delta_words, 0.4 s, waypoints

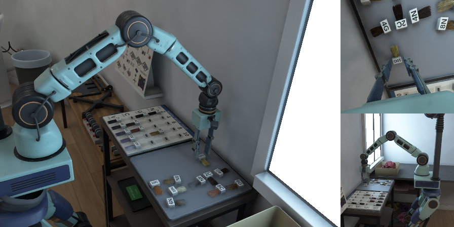R 163 715 1004, 0 100 0, -87 -1 -49, 42. Base. Camera 760, 3 48 88, 100 -5 0

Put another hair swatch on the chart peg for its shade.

R down 13 away 1 tipaway 0 close 40 B500500500
